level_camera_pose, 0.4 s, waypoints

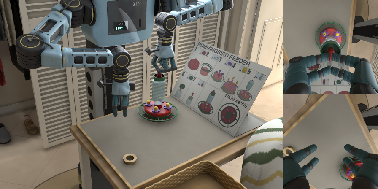R -72 603 1016, 0 100 0, 4 0 100, 62, tips 19 -39 122, 19 39 122, -19 39 122, -19 -39 122. L 96 506 1153, -1 100 -1, -52 0 85, 0, tips 19 5 107, 19 -6 107, -19 -5 108, -19 5 108. Base. Camera 711, 1 46 89, 100 -1 0
R482651504500600500504500600062t500500500i500500500m500500500r500500500 L524626538499600499448500585000t500500500i500500500m500500500r500500500 B500500500

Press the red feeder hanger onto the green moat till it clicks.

Rt500499500r500499500 L524630538500600500448500585000t500493497i500511494m500510492r500490492
